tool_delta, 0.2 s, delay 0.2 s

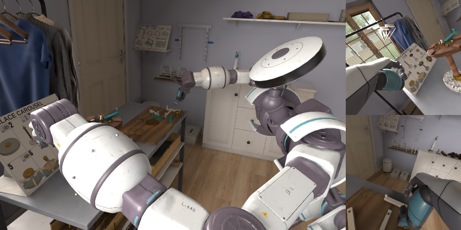R 51 569 1640, -34 94 10, 32 1 95, 16, tips 24 33 133, 26 84 136, 9 54 92. L -366 404 667, -24 94 24, 65 33 -68, 0, tips 45 -96 117, 40 -136 150, 7 -49 81. Base. Camera 1469, 1 37 93, 100 -4 0

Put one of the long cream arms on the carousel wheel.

R488527527497499505501t500500500i500500500m500501500 L500500500t500500500i500500500m500500500 B500500500
